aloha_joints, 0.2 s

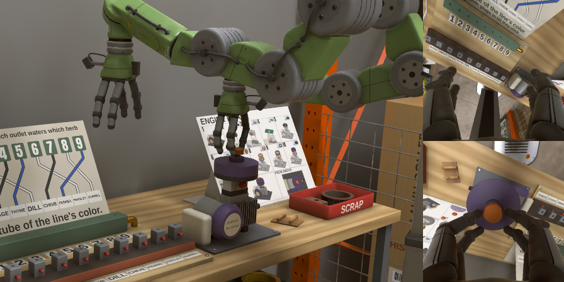R joints 5 -29 87 52 125 141 30, 460 -230 233, 0 0 -100, -1 100 0, 38, tips 18 -27 146, 18 27 146, -18 27 146, -18 -27 146. L joints -15 34 53 23 124 142 -122, 628 51 331, 0 0 -100, 14 -99 0, 126, tips 18 74 147, 18 -74 147, -18 -74 147, -18 74 147. Torso joints 838. Base. Camera -260 1416 635, 42 -88 -21, -90 -44 5
[-0.263, 0.600, 0.926, 0.395, 2.172, 2.474, -2.131, 1.00, 0.018, 0.074, 0.147, 0.018, -0.074, 0.147, -0.018, -0.074, 0.147, -0.018, 0.074, 0.147, 0.082, -0.510, 1.520, 0.899, 2.180, 2.465, 0.515, 0.30, 0.018, -0.027, 0.146, 0.018, 0.027, 0.146, -0.018, 0.027, 0.146, -0.018, -0.027, 0.146, 0.838, 0.000, 0.000, 0.000]

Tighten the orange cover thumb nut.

[-0.263, 0.600, 0.928, 0.394, 2.172, 2.476, -2.132, 1.00, 0.018, 0.074, 0.147, 0.018, -0.074, 0.147, -0.018, -0.074, 0.147, -0.018, 0.074, 0.147, 0.058, -0.537, 1.538, 0.905, 2.188, 2.452, -0.004, 0.30, 0.018, -0.028, 0.146, 0.018, 0.027, 0.146, -0.018, 0.026, 0.146, -0.018, -0.026, 0.147, 0.837, 0.000, 0.000, 0.000]
